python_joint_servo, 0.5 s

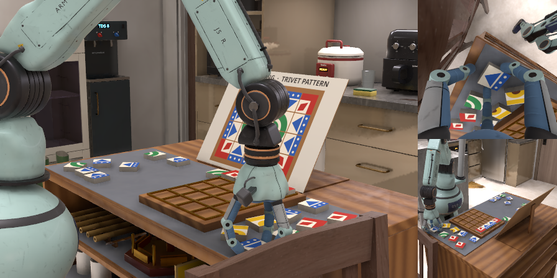R joints 52 35 111 12 30 -152, 265 -369 27, 0 1 -100, 2 100 1, 54, tips 0 -33 146, 31 17 147, -31 17 147. Torso joints 286. Base. Camera -385 -1038 418, 61 76 -21, 78 -63 0
arm.servo_j([0.912, 0.603, 1.945, 0.208, 0.530, -2.644])
arm.gripper.move(0.054)
arm.move_thumb(0.000, -0.033, 0.146)
arm.move_index(0.031, 0.017, 0.147)
arm.move_middle(-0.031, 0.017, 0.147)
torso.move(0.286)
base.move(0.000, 0.000, 0.000)

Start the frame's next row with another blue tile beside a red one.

arm.servo_j([0.882, 0.510, 1.978, 0.191, 0.576, -2.594])
arm.gripper.move(0.031)
arm.move_thumb(0.000, -0.026, 0.144)
arm.move_index(0.021, 0.012, 0.143)
arm.move_middle(-0.020, 0.012, 0.143)
